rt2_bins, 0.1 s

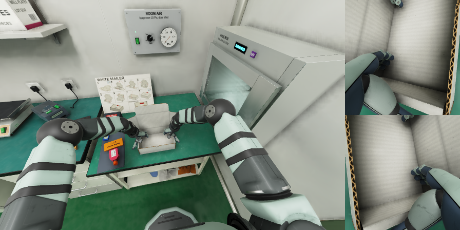R 561 -83 819, -27 -20 -94, 76 55 -34, 81, tips 14 -31 88, 18 110 90, 4 110 91, -11 112 87. L 560 126 820, -28 20 -94, -76 55 34, 81, tips 13 31 89, 18 -110 90, 3 -111 90, -11 -111 88. Base. Camera 137 -14 1491, 69 -12 -72, -17 -99 0

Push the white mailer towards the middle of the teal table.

0 128 128 128 128 128 128 0 128 128 128 128 128 128 128 128 128 128 128 128 128 128 128 128 128 128 0 128 128 128 128 128 128 128 128 128 128 128 128 130 128 128
